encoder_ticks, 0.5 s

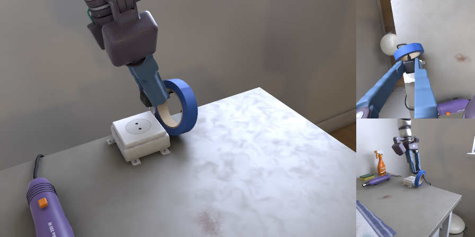R joints 12 28 2 6 -4 30 -16, 599 -176 857, -31 3 -95, 0 100 3, 35. Torso joints 277. Camera 775 303 1165, -33 -75 -58, -90 44 -5
2182,2365,2076,2119,2002,2385,1861,35,277

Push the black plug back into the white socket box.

2182,2340,2077,2169,1993,2344,1873,25,277
